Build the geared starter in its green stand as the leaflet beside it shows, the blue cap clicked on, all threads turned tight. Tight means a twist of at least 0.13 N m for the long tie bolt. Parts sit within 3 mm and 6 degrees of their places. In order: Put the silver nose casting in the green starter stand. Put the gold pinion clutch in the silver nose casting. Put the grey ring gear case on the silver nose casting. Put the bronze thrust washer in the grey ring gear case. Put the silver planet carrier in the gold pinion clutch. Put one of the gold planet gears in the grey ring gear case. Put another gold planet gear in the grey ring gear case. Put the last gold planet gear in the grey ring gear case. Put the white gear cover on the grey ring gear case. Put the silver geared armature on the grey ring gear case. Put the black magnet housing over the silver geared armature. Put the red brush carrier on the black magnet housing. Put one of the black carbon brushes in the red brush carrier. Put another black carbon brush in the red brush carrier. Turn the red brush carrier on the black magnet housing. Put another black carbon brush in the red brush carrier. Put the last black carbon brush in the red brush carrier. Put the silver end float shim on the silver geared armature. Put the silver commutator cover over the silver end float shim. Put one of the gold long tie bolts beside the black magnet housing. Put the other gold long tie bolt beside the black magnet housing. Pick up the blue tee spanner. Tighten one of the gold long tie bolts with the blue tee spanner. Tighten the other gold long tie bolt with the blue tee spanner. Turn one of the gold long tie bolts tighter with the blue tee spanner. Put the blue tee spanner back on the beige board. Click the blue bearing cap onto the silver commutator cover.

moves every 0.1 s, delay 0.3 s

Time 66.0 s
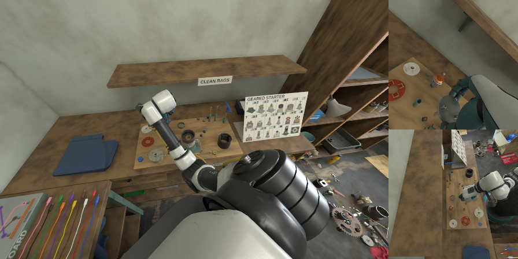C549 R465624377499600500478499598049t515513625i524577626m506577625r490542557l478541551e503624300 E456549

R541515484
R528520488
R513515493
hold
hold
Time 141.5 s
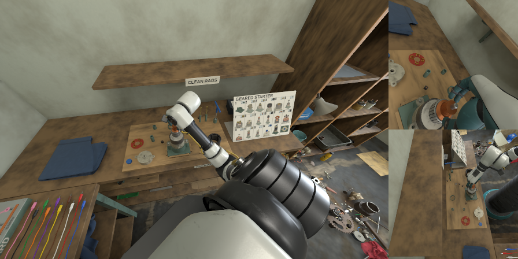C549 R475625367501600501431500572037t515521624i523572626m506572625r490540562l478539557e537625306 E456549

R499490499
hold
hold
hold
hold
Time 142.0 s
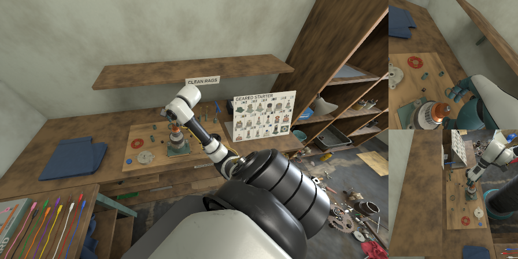C549 R475618367501600501431500572036t515521624i523572626m506572625r490540566l478539559e535623310 E456549

hold
R499499499
hold
hold
R499499499
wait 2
R520508505500512500500t500488500i500512500m500512500
R540518512500524500500t500477500i500524500m500524500
R552524515500531500500t500474500i500527500m500528500
R552523513500532501500t500481499
R551525511501535500500i500507499
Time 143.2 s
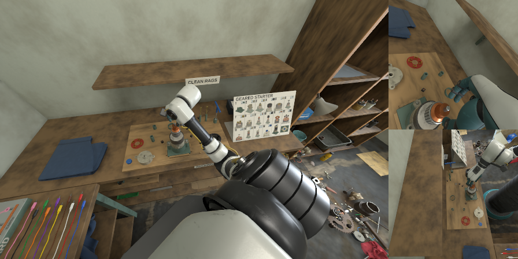C549 R477619368501600501435500576042t515518624i523575626m506575626r490540566l478539559e538623310 E456549

R548526509501536500500
R546528506500538500500
R546529504500540500500
R544530501500541500500
R542531498500541500500
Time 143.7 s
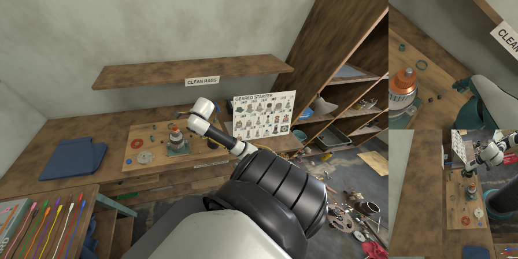C549 R502632375501600500487500599096t515491624i523602626m506603626r490540566l478539559e567613307 E456549

R540531495500542500500
R537530493500540499500
R523519495501526499500
hold
R499500499500502500500
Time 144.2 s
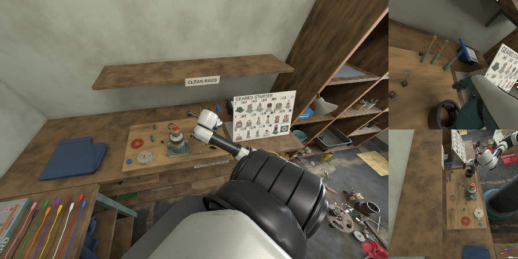C549 R527650375500600500561500580096t515491624i523602626m506603626r490540566l478539559e571616300 E456549

hold
hold
R498508498
R498517497
R498519497
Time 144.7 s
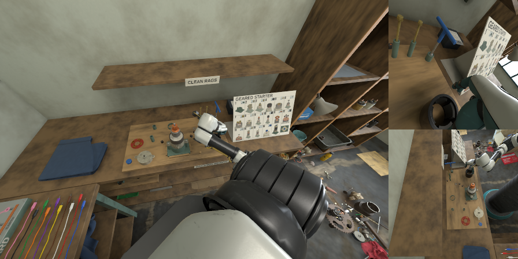C549 R531653374500600500572500569096t515491624i523602626m506603626r490540566l478539559e570617299 E456549

R498514499
hold
R499502500
hold
hold
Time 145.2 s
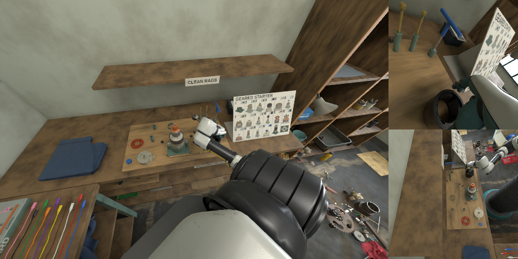C549 R531660373500600500572500569096t515491624i523602626m506603626r490540566l478539559e566621296 E456549

R499498499
Rt500507501i500498500m500496500
Ri500498500
Ri500499499m500496500
Rt500503500i501505499m500496500
Rt500502500i501507498m500496500
Rt500503500m500496500
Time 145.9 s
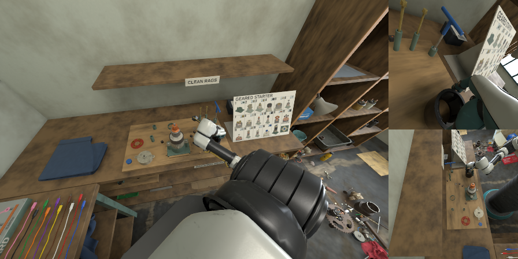C549 R531661373500600500572500569087t515496625i523597627m506600626r490540566l478539559e566621295 E456549

Rm500495500
Rt500503500i500503499m500495500
Rt500498500m501500500
Rt500510501i500496501m500495500r500500499
Rt501524500i499490502m500489499r500500497l501501498
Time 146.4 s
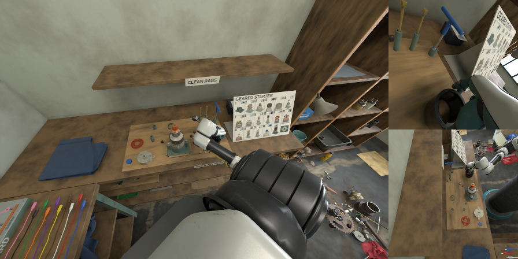C549 R531661373500600500572500569082t515500625i524602626m506594626r490540566l478539559e566621295 E456549

Rt501533498i499486503m500484498
R495491501500498500500m500484498r500500497l501501497
R488476503500493500500t502531497m500483498r500500497
R478460507500488500500r500500497l500500498
R469451510500483500500t501530497r500500497l500500498
R463454510500480500500t501523493i500486497m500484497r500500497l500500498
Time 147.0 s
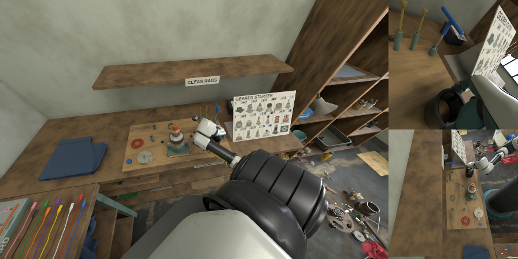C549 R530660373500600499571501570075t515504625i523595627m506593625r490540562l479540556e566621296 E456549

R461455511500479500500t501516494i500483496m500486498l500501498
R468463509500482500500t499493502i501515496m500499502r500500507l500499506
R483479505t498488505i501512499m500501503
Rt498489505i501497499m500500503
Rt499498502i500498500
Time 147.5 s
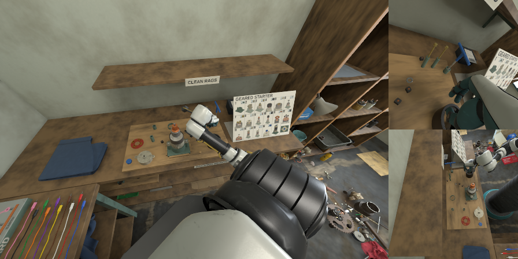C549 R514637379500600500546500589012t517543619i523573626m506566622r491540559l479541553e556621306 E456549

R500498499t500503501i500496500m500495500
R499498499t500504500i500495500m500494500
Rt500505500i500497500m500494500
Rt500505500i500494500m500495500
Rt500504500i500494500m500494500
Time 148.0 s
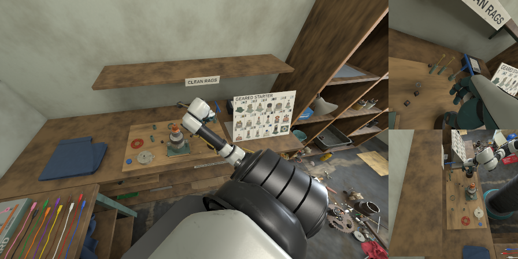C549 R512635379500600500542500591027t515532625i524582626m506565625r491540566l479539560e555621306 E456549

Rt500505500m500494500
Rt500505500i500493500m500494500
Rt500505500i500493500m500494500
Ri500493500
R502502498500502500500t500488499m500512499
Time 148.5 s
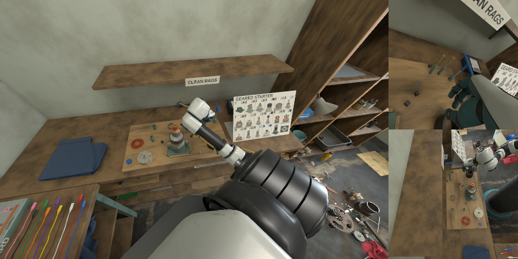C549 R512635379500600500542500591012t515538625i524573626m506557626r491540566l479539560e555621306 E456549

R513513494500508500500t500475500i500510500m500520500
R524524490500514500500t500465500i500524500m500531500
R530530487500517499500t500462500i500533500m500533501
R531530487500518499500m500530499
R530531487500518500500t500484498i499513498
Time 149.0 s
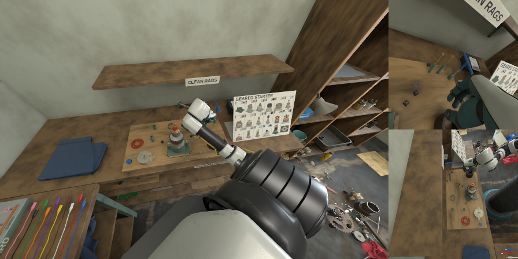C549 R514637379500600500546500589019t515531625i524568626m506563625r491540566l479539560e557620305 E456549

R526527489500516500500i500504499
R515516493500510500500
R505504498i500501500
hold
hold
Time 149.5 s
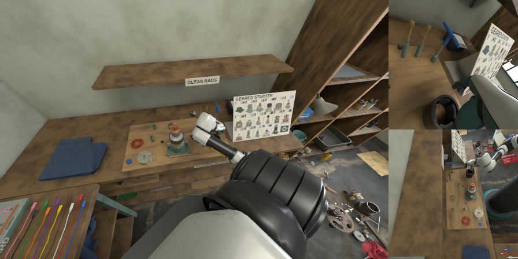C549 R529652373500600500570500572096t515492624i524602625m506602625r491540566l479539560e568618299 E456549

hold
hold
hold
R498499500
hold
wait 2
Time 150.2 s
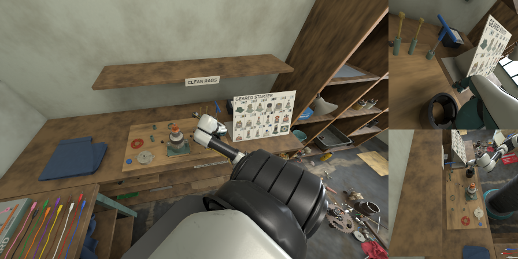C549 R531654372500600500572500569096t515490624i524603625m506603625r491540566l479539560e569618298 E456549

R499508500
R499517500
R498519499
R498514499
R499507499
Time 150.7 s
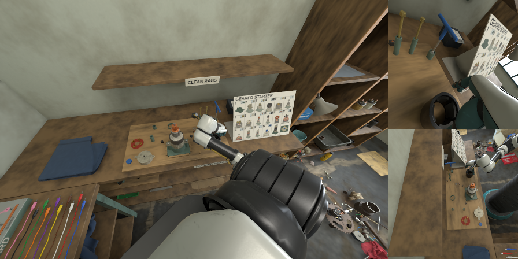C549 R531656373500600500572500569096t515490624i524603625m506603625r491540566l479539560e568618298 E456549

hold
hold
R499499500
hold
Rt500506500i500496500m500495500
hold
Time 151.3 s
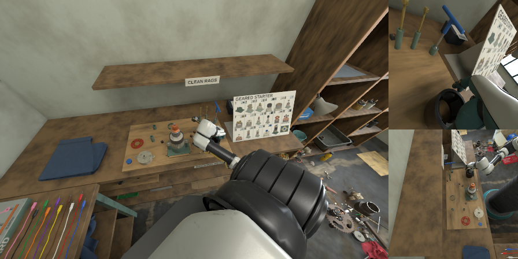C549 R530661373500600500572500569096t515490624i524603625m506603625r491540566l479539560e566622295 E456549

Rt500506500i500496500m500495500
Rt500505500i500496500m500495500
Rt500506500i500495500m500495500
Rt500506500i500496500m500495500
Rt500501500i500496500m500495500
Ri500496500m501500500
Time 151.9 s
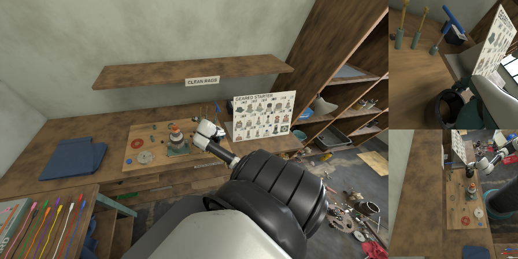C549 R530661373500600500572500569082t515499624i524596626m506595625r491540566l479539560e565622295 E456549

Rt500508501i500499500m500497500
Rt500522500i500494501m500492500r500500498l500500498
Rt501534498i499488501m500485499r500500497
Rt502536496i499484500m500484498l501500497
R496490501501498500500m500483498r500500497
R489476504501494500500r500500497l501501497
R478460508501488500500
R468448510500483500500r499500497l500500498
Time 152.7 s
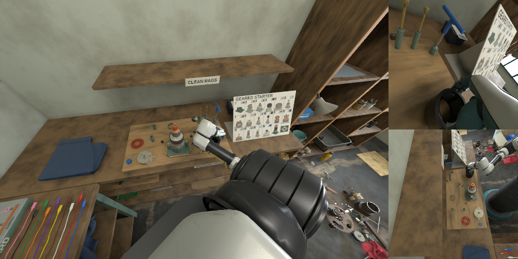C549 R530661373500600500572500569075t515503624i524592626m506592625r491540563l479539558e565622295 E456549

R463446510500480499500i499483500l500500498
R461447511501479499500r500501497l500500498
R462451511500479500500
R462452511500479501500r500501498l500501498
R463452510500479500500
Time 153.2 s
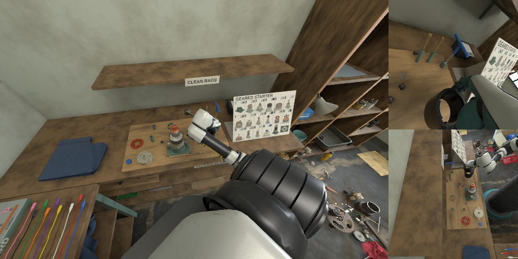C549 R519645376500600500555500583074t516504625i524593626m506593625r490540559l479540554e560621301 E456549

R462452509500477500500
R461451507501475500500r499501499l500501499
R461452503501471500500
R461455497500467501500
R464461490500463501500
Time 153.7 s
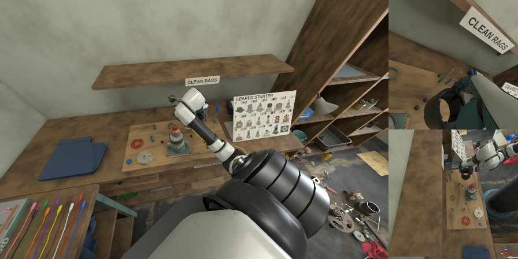C549 R501622382501600499521500598074t516504625i524593626m506593625r490541557l478541551e541621311 E456549

R468470482500460500500
R474480475500459500500
R479489469500458500500
R482494466500459501500
R486503470499466501500
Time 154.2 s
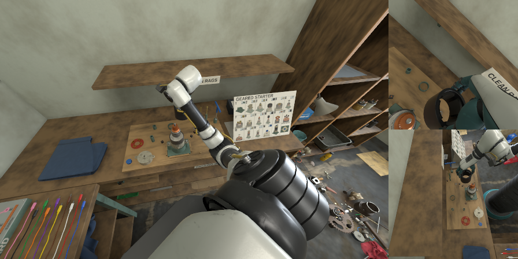C549 R483604380501600500463500593074t516504625i524593626m506593625r490542556l478542551e530615320 E456549

R490514479499478501500
R494525489499489500500
R497528495
R499521498
R500509498500500501500
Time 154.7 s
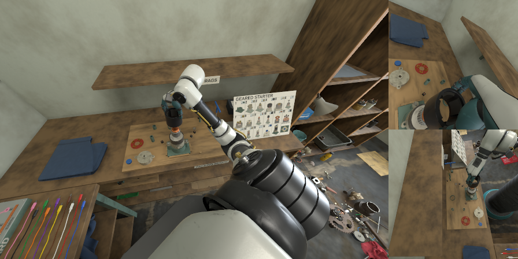C549 R475605367501600501417500555074t516504625i524593626m506593625r490542556l478542551e543612323 E456549

hold
hold
hold
hold
hold
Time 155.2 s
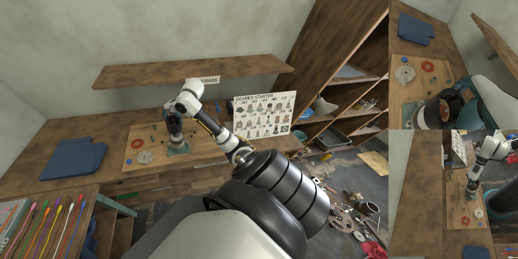C549 R474615366500600500414500552074t516504625i524593626m506593625r490542556l478542551e547615317 E456549

hold
R500495497
hold
hold
R499495498
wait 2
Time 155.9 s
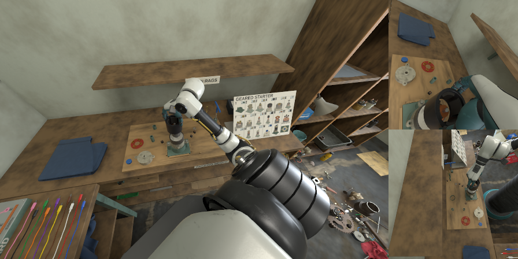C549 R474615366500600500415500552074t516504625i524593626m506593625r490542556l478542551e547615317 E456549

R499496499501500499500
R500497499502500498500
R499503498501500498500
R499509498
R499514498
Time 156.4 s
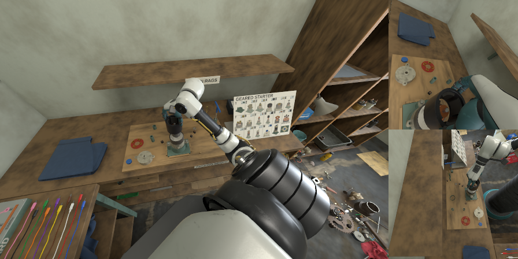C549 R474615366501600501415500552074t516504625i524593626m506593625r490542556l478542551e546615317 E456549

R500514499501500500500
R500514498
R500513498
R499512497t501533496i497482500r500501500
R499508498
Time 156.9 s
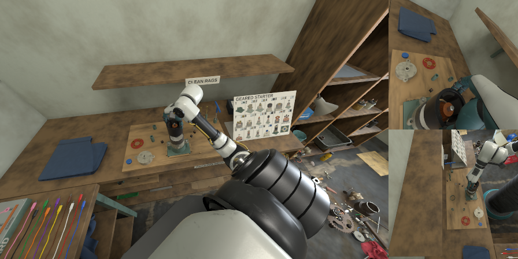C549 R474622366503600501415502552074t516504625i524593626m506593625r490542556l478542551e545619313 E456549

R500503498
R500498499
hold
hold
hold
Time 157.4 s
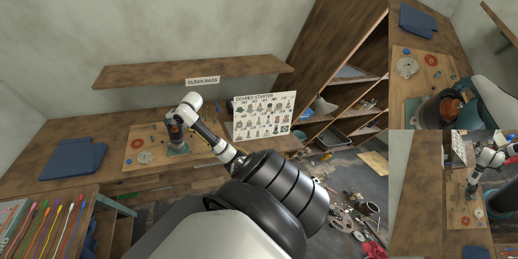C549 R475629366502600502415501552074t516503625i523593626m506593625r490543556l478542551e545622309 E456549

R499496497
R499497497501500500500
R500499497
R500501498
hold
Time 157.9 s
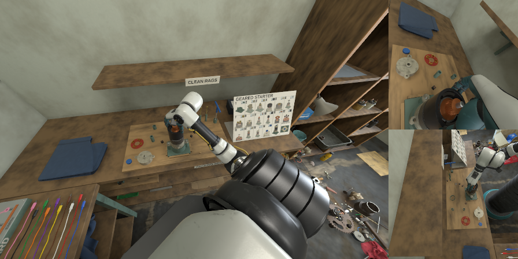C549 R474629366502600502415501552074t516503625i523593626m505593625r490543556l478542551e545622309 E456549

hold
hold
R499499498t500517500i499491501m501491500
Rt500501500i500500501m500500501
Rt500498500i500502500m500502500
R500499499t500496500i500504500m500504500
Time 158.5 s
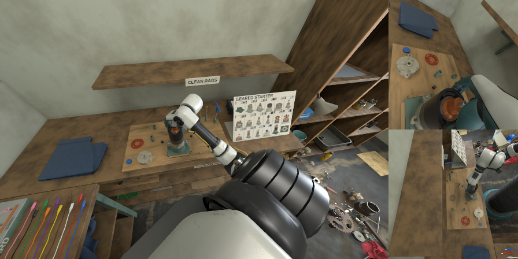C549 R475631366502600502415501552074t516503625i523593626m505593625r490543556l478542551e545623308 E456549

Rt500490499i500509499m500509499r500499502l500499501
Ri500507500m501508500r501497503l501497503
Rt500495500i500502500m501503500r500498506l500499504
Rr500499504l500499503
R499495499r500500503l500501504
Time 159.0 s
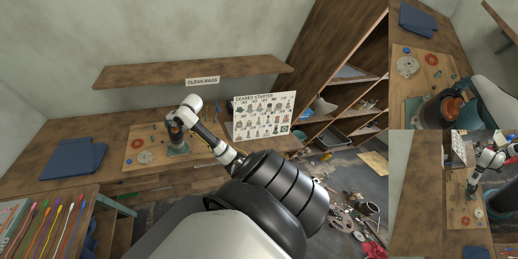C549 R474631366502600503415501552086t515497624i523599626m505598625r490542556l478542551e546623308 E456549

R499488499i500502499r500500502l501499504
R499482499r500500502l501499504
R500480499r500500502
R499483499r500500502
Rr500500502
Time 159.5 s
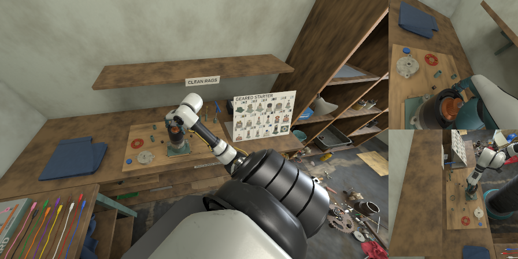C549 R474629366502600502415501552093t515492624i523598627m506601625r490540563l478540557e545622309 E456549

hold
hold
hold
hold
hold
hold
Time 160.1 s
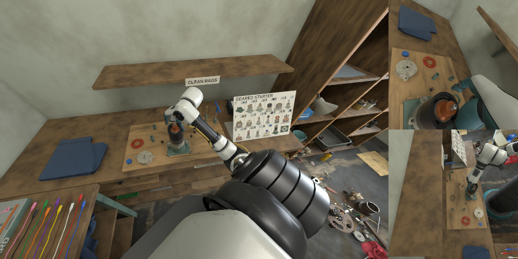C549 R474624366502600502415501552092t515492624i523597627m506601625r490540566l479539560e545620312 E456549

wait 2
R499498499e503501505
Re503504508
R499498499e503507511
Re503508513
Re502508515
Re503509516
Re503508515
R499498499e503506513
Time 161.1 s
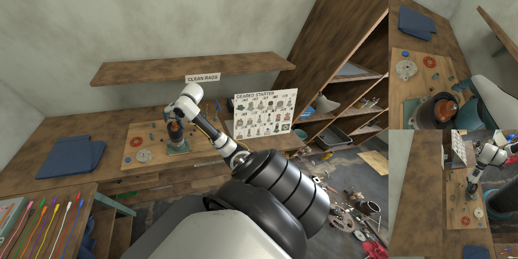C549 R475619366502600502415501552092t515492624i523597627m506601625r490540566l479539560e545618315 E456549

Re503504511
hold
hold
hold
hold
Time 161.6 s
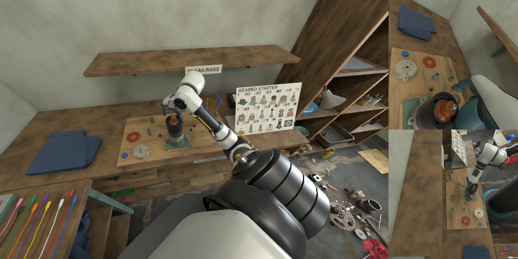C550 R476609364502600502415501552092t515492624i523597627m506601625r490540566l479539560e546613319 E456549

hold
hold
hold
Rm500495500
Rt500498499i497506498m499476495
Rt500497499i494508497m499452476
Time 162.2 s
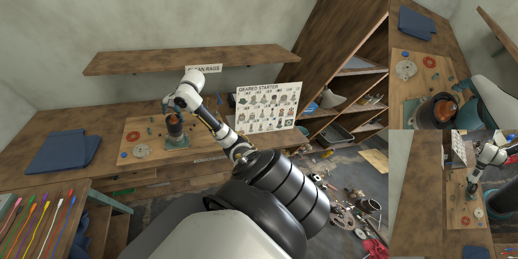C550 R476609364502600502415501552092t515492624i523597627m506601625r490540566l479539560e546613320 E456549

Rt500496499i493508497m500452460
Rt500497499i496506498m500471458
Ri498504498m500490477
Rm501498489
Rm501500495
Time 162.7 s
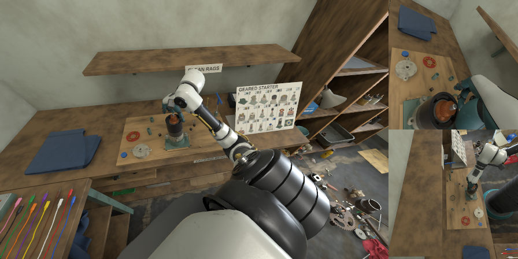C550 R476609364502600502415501552072t515489623i517603625m505548593r490540566l479539560e546613320 E456549

hold
Rm500500499
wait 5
R484497497500498500500t499510502i499488502
R467495494500495500500
R453495492499493500500t500509501
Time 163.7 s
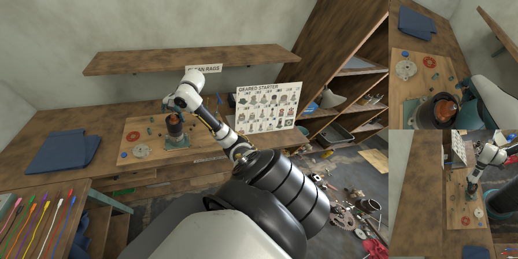C550 R476609364502600502415501552072t515488623i516606623m506544574r490540566l479539560e546613320 E456549

R449499494499492500500t500505500
R447506496500492500500t501500500i500498500
R449513499500493500500t500507501i500490501m500500498r500500499l500500499
R452519501500493501500t500501500i501500500m500499500r500501500l500501500
R456525504500494501500m500500501l501500500
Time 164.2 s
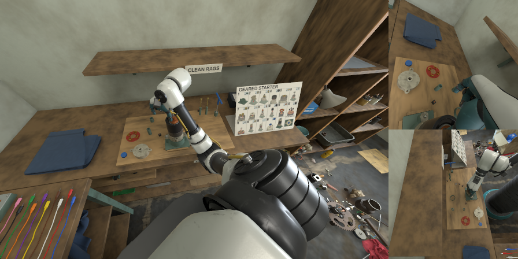C550 R461608363502600501411501545055t515499625i515594625m506544574r490540566l479539560e515619313 E456549

R459530506500495501500i500505499m500500501r500500501l500500501
R461533507500496500500
R463536509501497500500
R465537509501497501500
R467537510501497501500
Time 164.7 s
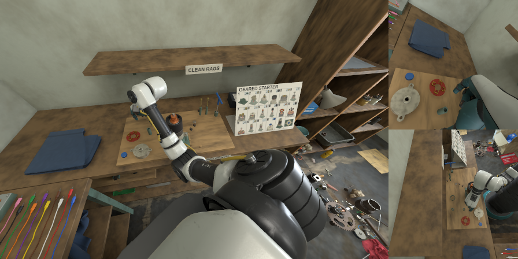C550 R437619364501600500406501534053t515500625i515593625m506543575r490541566l479539560e494616304 E456549

R467537510500497501500
R467538510500497501500
R467538510500497501500
R473530508
R485516504
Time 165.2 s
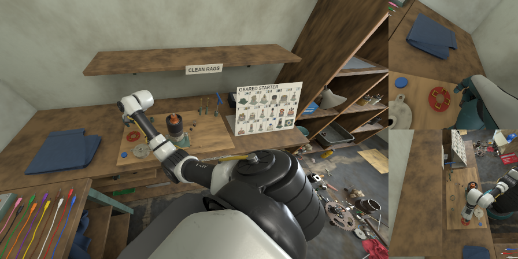C550 R420638369502600500404502528053t515500625i515593625m506543574r490540566l478539560e486612303 E456549

R497503501501500501500
R502498500
hold
R500499499
R500507499500501501500
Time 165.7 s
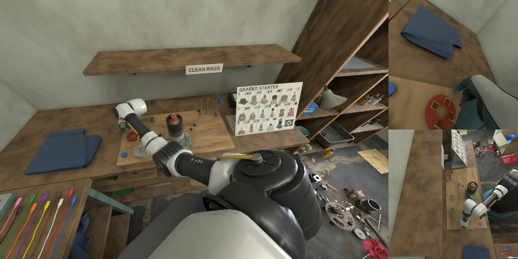C550 R409650372501600500403501525053t515500625i515593625m506543574r490540566l478539560e481605306 E456549

R500515498
R502518498
R501512498
R501506498
hold
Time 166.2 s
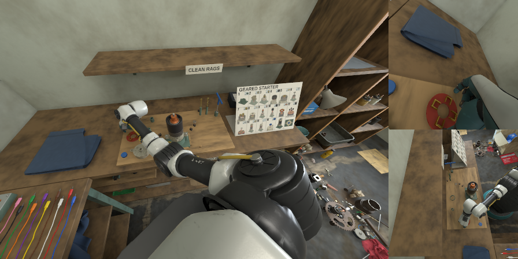C550 R409654372500600500403500525053t515500625i515593625m506543574r490540566l478539560e482606306 E456549

hold
R500498499
hold
Rt500504500i500493501
hold
Rt500504500i500494500
Rt500504500
